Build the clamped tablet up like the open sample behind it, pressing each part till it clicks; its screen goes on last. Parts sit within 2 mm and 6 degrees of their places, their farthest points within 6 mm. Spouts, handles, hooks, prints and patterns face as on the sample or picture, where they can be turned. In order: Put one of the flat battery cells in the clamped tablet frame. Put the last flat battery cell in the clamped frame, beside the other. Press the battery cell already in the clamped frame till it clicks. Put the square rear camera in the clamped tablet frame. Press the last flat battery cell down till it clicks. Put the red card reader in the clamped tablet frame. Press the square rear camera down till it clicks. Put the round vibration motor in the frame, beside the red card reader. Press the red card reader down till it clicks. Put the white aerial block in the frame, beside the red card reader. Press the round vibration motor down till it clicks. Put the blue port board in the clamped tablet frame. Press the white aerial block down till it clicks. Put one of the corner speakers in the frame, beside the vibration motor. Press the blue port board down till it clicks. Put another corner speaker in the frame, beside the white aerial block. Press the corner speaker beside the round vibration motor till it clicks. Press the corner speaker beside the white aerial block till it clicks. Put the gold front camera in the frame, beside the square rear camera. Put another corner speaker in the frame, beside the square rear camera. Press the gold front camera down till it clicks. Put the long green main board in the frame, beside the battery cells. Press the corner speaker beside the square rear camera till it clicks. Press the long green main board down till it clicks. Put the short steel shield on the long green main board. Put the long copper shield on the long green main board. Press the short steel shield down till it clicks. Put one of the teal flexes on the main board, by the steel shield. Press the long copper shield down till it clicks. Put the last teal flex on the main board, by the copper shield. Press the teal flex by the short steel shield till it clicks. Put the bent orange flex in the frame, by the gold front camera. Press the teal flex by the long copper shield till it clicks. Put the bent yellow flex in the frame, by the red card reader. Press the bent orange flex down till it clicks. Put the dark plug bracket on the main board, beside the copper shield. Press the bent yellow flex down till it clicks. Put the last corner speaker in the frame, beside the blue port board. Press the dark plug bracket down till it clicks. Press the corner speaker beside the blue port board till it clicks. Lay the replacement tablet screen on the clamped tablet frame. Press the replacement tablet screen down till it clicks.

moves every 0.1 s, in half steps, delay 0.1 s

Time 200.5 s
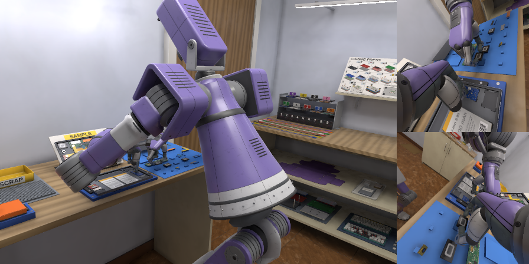C515 R459623555500600500433500426017t517524607i518568608m507544567r490541560e542556594 L439624536500600502504502400000t521456580i518456623m507457574r490460566e419586440

L502516490494498500500i497485504
R496502501 L497500484492498500500
R485500492e483496502 L472486466i497486504e480472472
R471498480499500501500e467498500 L443472449i498489502e473452443
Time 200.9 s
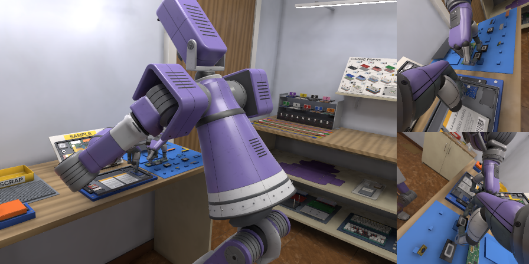C515 R459623555500600500433500426017t517524607i518568608m507544567r490541560e542556594 L439623534501600498505498400000t521456580i516447626m507457574r490460566e418586440

R452498465497500503500 L426474432i500502499e477442421
R439498456496500504500 L419484428i501506499e486438413
R425498446494500503500 L414494424i501508499
R417498440494500503500 L412494423
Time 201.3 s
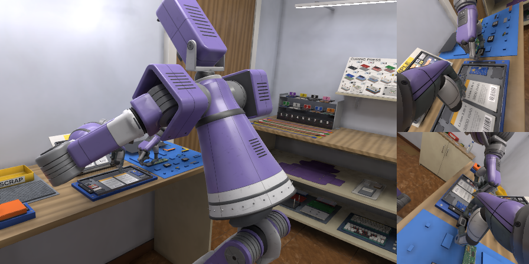C515 R450623548499600498433498426017t517524607i518568608m507544567r490541560e532557593 L426619522501600498505498400000t521456580i516445626m507457574r490460566e414575425

R414498437496500504500 L414498422i501506498
R417498440496502504500e417512467 L416496425
R413496439494502505500e417510461 L414494424
R414496440494502505500e420510456 L415496426
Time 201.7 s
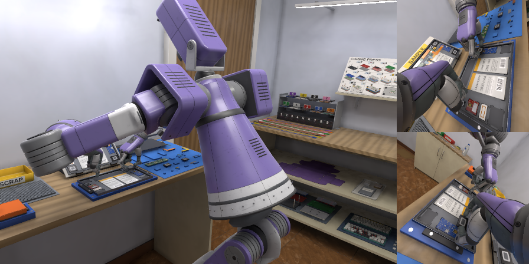C515 R431622534497600494433493426017t517524607i518568608m507544567r490541560e515561588 L406618504501600498505498400000t521456580i518454624m507457574r490460566e414562410

R417496440494500505500e425512452 L415496426
R416498439494500505500e427512445 L416496425
R413498439494500505500 L415496423
R415498442496502504500 L416496425
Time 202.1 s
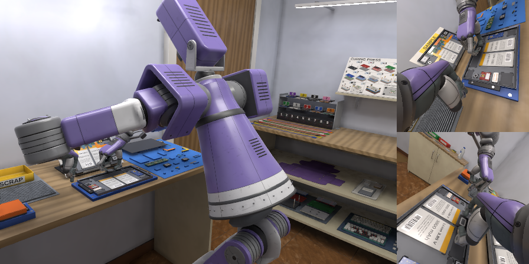C515 R413621521494599489433488427017t517524607i518568608m507544567r490541560e498563578 L388617489501600499506498400000t521456580i518455624m507457574r490460566e417552401

R425506446497502505500 L420496429
R433514452 L424494434
R454520466498500504500 L443498449
R471522480499500501500 L460498464
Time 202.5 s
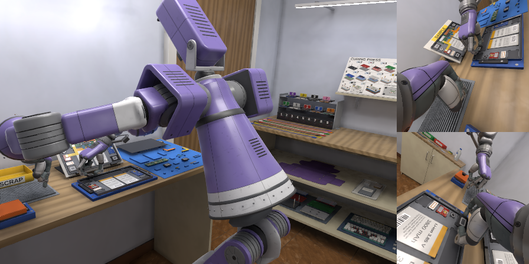C515 R398623511491599487433485428017t517524607i518568608m507544567r490541560e485566563 L372616475501600499506499400000t521456580i518455624m507457574r490460566e418548399

R488518492 L480500480
R496508498
hold
hold
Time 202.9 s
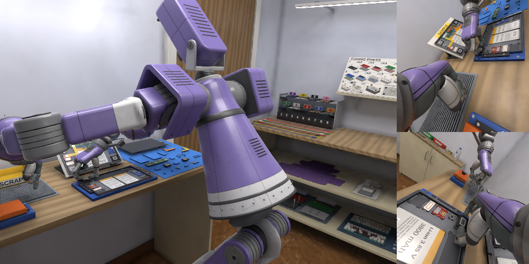C515 R395625509491599486433484428017t517524607i518568608m507544567r490541560e482568557 L368616471501600499505498400000t521456580i518455624m507457574r490460566e418549399

hold
hold
R501500499
hold
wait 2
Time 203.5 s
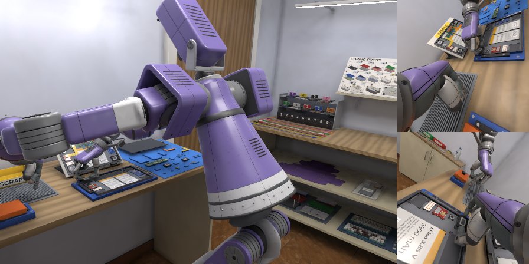C515 R395625509491599486433484428017t517524607i518568608m507544567r490541560e483568557 L368616471501600498505498400000t521456580i518455624m507457574r490460566e418549399

R501504501499500501500
R501506501496500501500
R501508501
R499506501i500497499r500501499
Rt500501500i500499500r500500499
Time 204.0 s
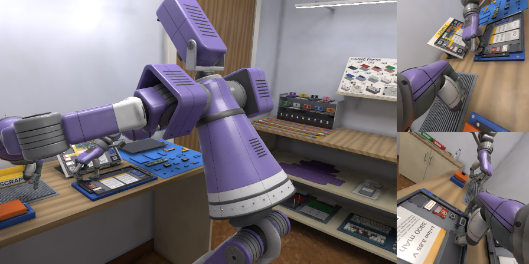C515 R396626509490598485433482428017t517524607i518568608m507544567r490541560e483569557 L368616471501600498505498400000t521456580i518455624m507457574r490460566e418549399

Rt500499500i500501500r500499500
Rt500498500r500499501
Rt500497500i500503500
Ri499504500m500500503r500500503
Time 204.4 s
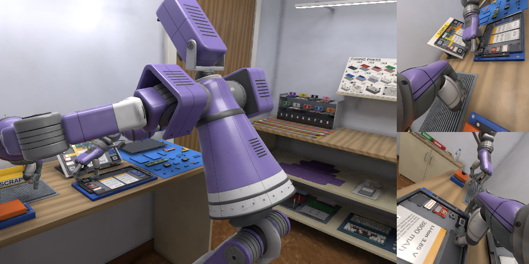C515 R395627509490598484433482428018t517523607i518569608m507544567r490541560e483570557 L368616471501600498505498400000t521456580i518455624m507457574r490460566e418549399

Rm500500505r500500504
Ri499502499m500500505r500500504
Rm500500504r500500503
Rr500500502
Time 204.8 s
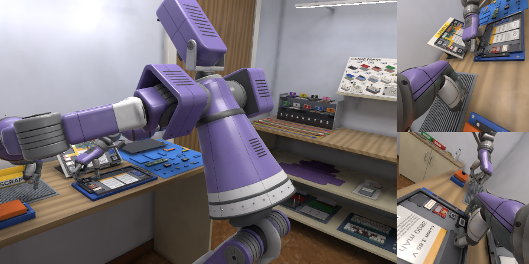C515 R395627509490598484433482428022t517521607i517573608m507544571r490540564e483570557 L368616471501600498505498400000t521456580i518455624m507457574r490460566e418549399

Rt499500499
Rm500500501r500500501
hold
R500498500 L500500503
R503482500 L509500513
R508464506t500498500i500502500e504474526 L520502528
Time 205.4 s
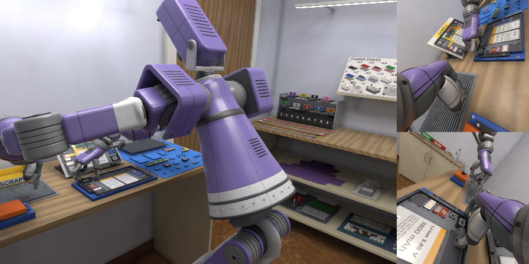C515 R395626509491598484433482428022t516521606i517573607m507544574r490540566e483569557 L368616471501600498506498400000t521456580i518455624m507457574r490460566e418549399

R531460526501500499500 L534502547
R557466546503500497500 L545502562
R577482560504500496500 L554502575501500501500
R584494564504498496500 L555502580
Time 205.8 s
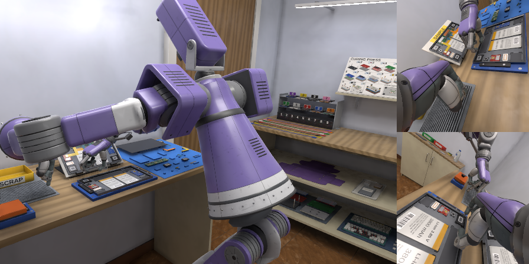C515 R404619515491599486433484428025t516519606i516575607m507544574r490540566e488565567 L376616482501600498505498400000t521456580i518455624m507457574r490460566e417551401

R586500566504498496500e576486569 L558504580
R588502569504500496500e579482564 L558504580501500499500e483528534
R588504566504500496500 L555502577
R590504567506500495500 L550502571503500500500
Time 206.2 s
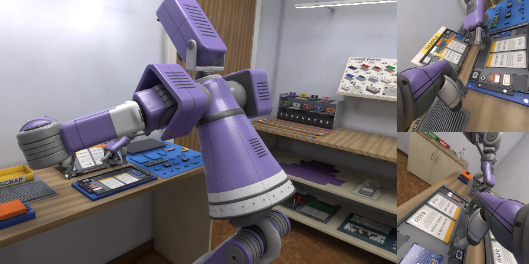C515 R421619529493599490432488427025t516519606i516575607m507544574r490540566e503562581 L387617498500600499506499400000t521456580i518455624m507457574r490460566e415557406

R586502566506498495500 L538504552
R585502568504498496500e586484536 L526502535
R588504569504500496500e590482532 L515500519
R587504567504500496500e589482525
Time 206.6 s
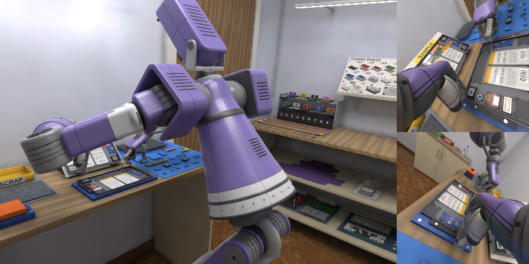C515 R440620543496600493433492427025t516519606i516575607m507544574r490540566e521559590 L395617508500600500506500400000t521456580i518455624m507457574r490460566e413562413

R586504566506500495500
R587502567506498495500
R582502561504498496500
R576502558504500496500
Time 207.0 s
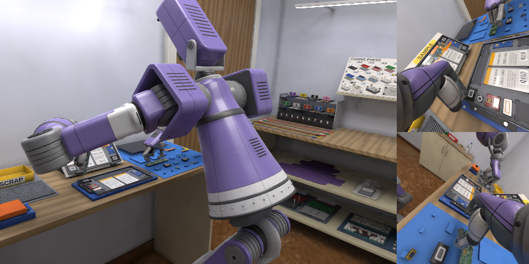C515 R458620557498600498433497426025t516519606i516575607m507544574r490540566e540556594 L395617509500600500506500400000t521456580i518455624m507457574r490460566e413562413

R560504546
R542502532503500497500
R522502515
hold
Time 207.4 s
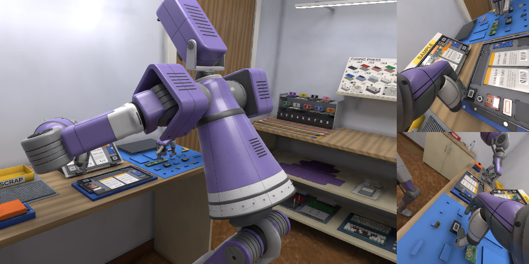C515 R469621565499600500433500426025t516519606i516575607m507544574r490540566e553554594 L395617509500600500505500400000t521456580i518455624m507457574r490460566e413562413

R500500500
R499500501
R499502501 L500502500
R500510500e496498501 L500506500
R500520500 L501514499
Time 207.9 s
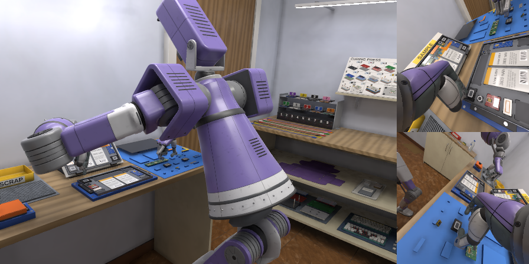C515 R469621566500600500433500426025t516519606i516575607m507544574r490540566e554554594 L395617509500600500505500400000t521456580i518455624m507457574r490460566e413562413

R499528501 L501520499
R499532499500498500500 L501522499
R500528500 L500518500
R500522500 L500514500
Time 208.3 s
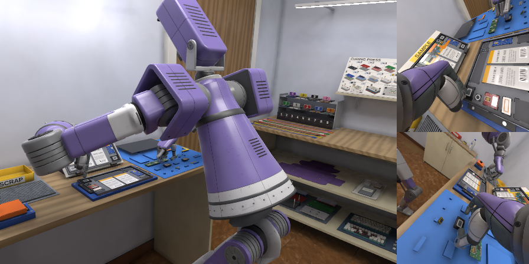C515 R469626566500600500433500426025t516519606i516575607m507544574r490540566e552555594 L395621508500600500505500400000t521456580i518455624m507457574r490460566e413563413

hold
hold
hold
R500500500t500504500i500495500
hold
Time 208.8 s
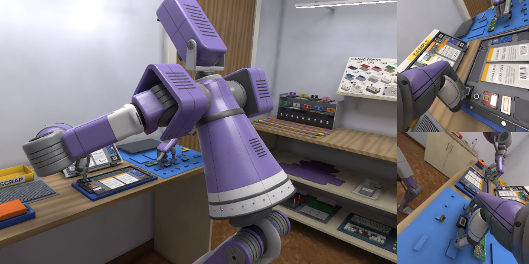C515 R469629566500600500433500426025t516519606i516575607m507544574r490540566e552557594 L395623508500600500505500400000t521456580i518455624m507457574r490460566e413564413

Ri500495500
Ri501495500
Ri501495500
Rt501503500i501495500
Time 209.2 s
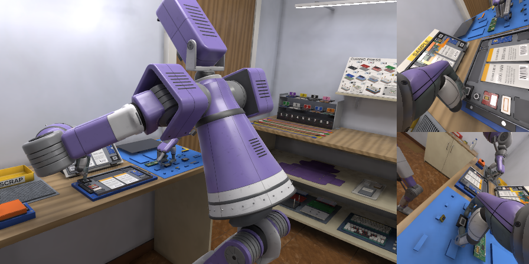C515 R469629566500600500433500426018t516523606i517569607m507544574r490540566e552557594 L395623508500600500505500400000t521456580i518455624m507457574r490460566e413564413

Rt501500500i500499500
Rt500502499i500498498m500500497r500500498
R500500500t500502499i500498498r500500497 L500504500
R500496500t500504499i501496499m500500497 L500506500
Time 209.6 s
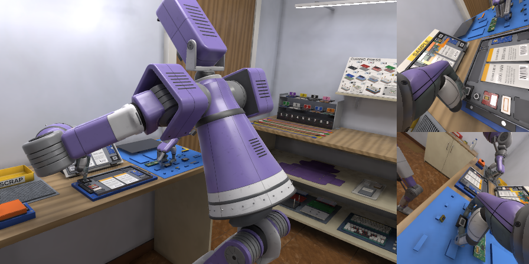C515 R469629566500600500433500426018t517523606i517567608m507544574r490540566e552557594 L395622508500600500505500400000t521456580i518455624m507457574r490460566e413564413

R500490500m500500497r500500497 L500510500
R500484500m500500497r500500497 L500514500i500498501
R500482500i500495498m500500497 L500518500
R499482501 L500524497i499495502
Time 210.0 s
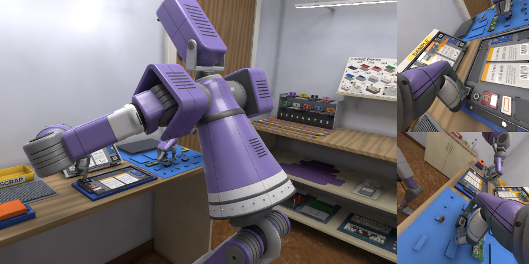C515 R469627566500600500433500426017t517524607i518568608m507544570r490541562e552556594 L395623509500600500506500400000t521456580i518456623m507457574r490460566e413565414

R499482501m500500498r500501498 L502528496i499496501
R499484501 L502530493
R497490500
R497496500 Li499494502
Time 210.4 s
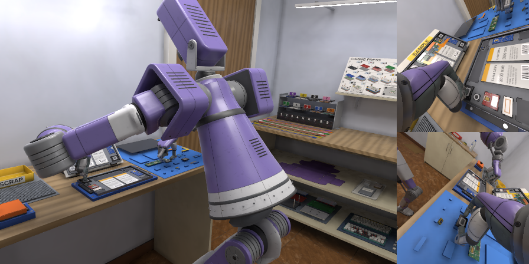C515 R469623566500600500433500426017t517524607i517568608m507544567r490541559e553555594 L395624509500600502506502400000t521457581i518458622m507457574r490460566e413565414

Li499492503
Li498492503
L502528493
Li498490503
Li498488504
R496500501
Li497486504
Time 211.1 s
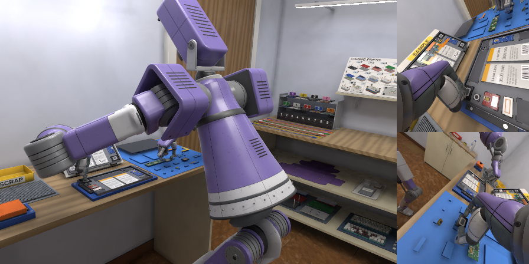C515 R469623566500600500433500426017t517524607i517568608m507544566r490542559e553554594 L395624509500600502506502400000t521457580i518458623m507457574r490460566e413565414

hold
Li497485504
hold
R496502498 L502524496i497483505
R487500488 L500500494
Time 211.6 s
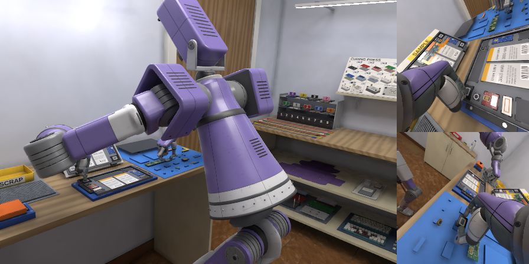C515 R469623566500600500433500426017t517524607i517568608m507544566r490542559e553554594 L395623509500600501506501400000t521457580i518456623m507457574r490460566e413565414

R477500472t499502499i501495498 L498474489i497483505
R464498451499500501500e460502503 L485456462
R456498432497498503500 L474454429i501504499
R446498419497498503500 L467470403
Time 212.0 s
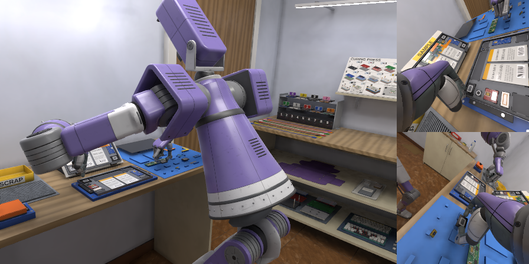C515 R464623559499600499433499426017t517524607i517568608m507544566r490542559e548555595 L393618504500600500506500400000t521456580i515440627m507457574r490460566e413561411

R440498412497498503500 L462482395i501507498
R438498410497500503500 L461488393i501505499
R440498412497500503500e419514484 L462490397i500504499
R440498412497498503500e416512478 L463490399i501504499
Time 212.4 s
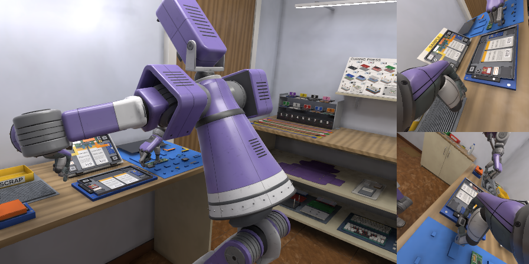C515 R453622543498600497434497425017t517524607i517568608m507544566r490542559e534559593 L386614485500600500506500400000t521456580i517448626m507457574r490460566e419547397

R438498410496498504500e414514473 L464492403i500503499
R440498412 L473494425
R441498413497500503500 L484496450
R440498415497500503500 L491498475
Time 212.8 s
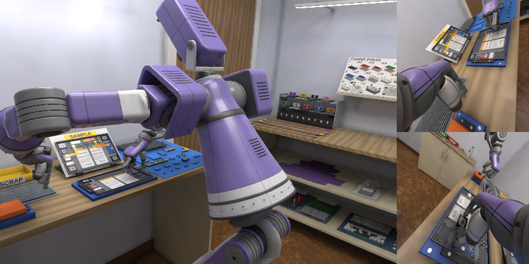C515 R439622522497600495435494425017t517524607i517568608m507544566r490542559e516562588 L379612464500600500506500400000t521456580i517452624m507457574r490460566e423534392

R440500412496498504500 L498500491
R438498410e422510443
R440498412497500503500
R444504419497500503500
